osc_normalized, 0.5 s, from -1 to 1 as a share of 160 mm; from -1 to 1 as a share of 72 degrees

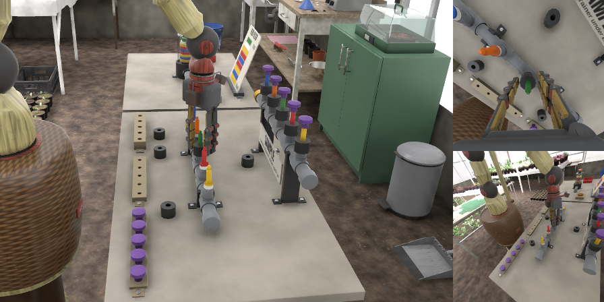R 514 100 103, -1 0 -100, 80 -60 0, 46. Camera 505 -1079 697, 6 89 -46, 100 -5 4

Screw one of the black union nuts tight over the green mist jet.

[0.001, -0.001, 0.005, 0.006, 0.000, 0.830, 0.30]
